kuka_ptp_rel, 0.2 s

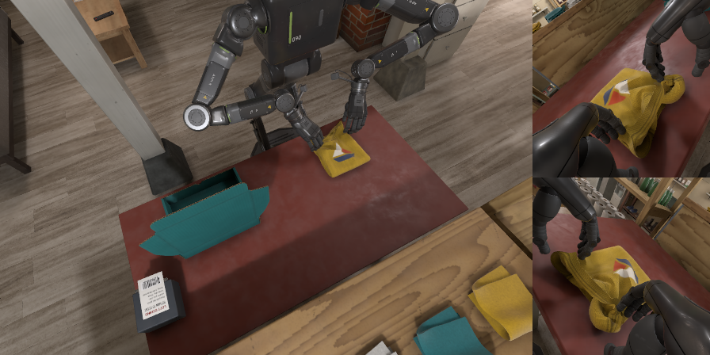R joints 29 49 -71 134 14 -65 58, 294 -80 40, -2 13 -99, 89 45 4, 47, tips 16 16 124, 21 78 125, 4 78 126, -13 78 122, -28 80 109. L joints 68 49 -114 135 8 -58 88, 293 87 40, -2 -13 -99, -90 44 -4, 48, tips 15 -15 124, 21 -78 125, 4 -78 125, -12 -78 122, -28 -80 109. Torso joints 340. Base. Camera 826 -492 932, -45 17 -88, 44 90 -5

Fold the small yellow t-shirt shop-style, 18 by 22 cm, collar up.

R: PTP_REL {A1 0.52, A2 0.79, A3 -0.46, A4 0.56, A5 1.63, A6 0.39, A7 -1.56}
R: GRIP(46.9)
L: PTP_REL {A1 0.51, A2 0.75, A3 -0.59, A4 0.64, A5 0.66, A6 1.24, A7 -1.70}
L: GRIP(47.8)
